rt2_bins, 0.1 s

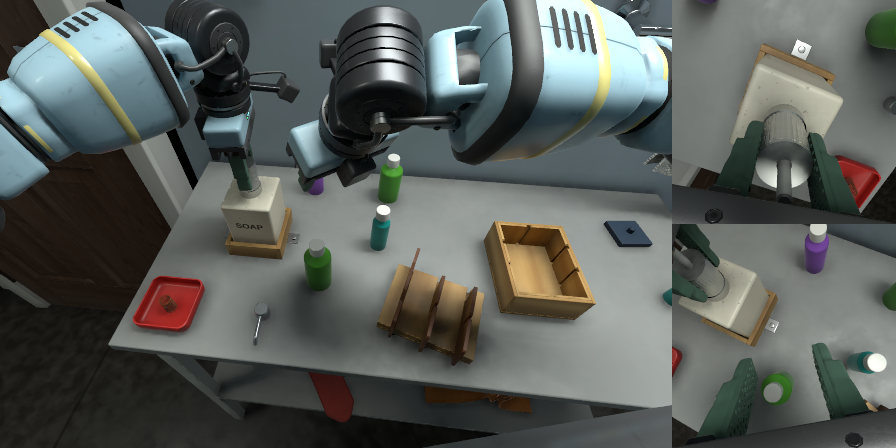R 535 -42 218, 46 18 -87, 39 -92 1, 46. L 616 77 163, 0 0 -100, -100 9 0, 34. Base. Head -8 50. Camera 191 -10 523, 64 -9 -77, -14 -99 0

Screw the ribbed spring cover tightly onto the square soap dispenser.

0 128 128 128 128 128 128 149 128 128 128 128 127 108 252 128 128 128 128 128
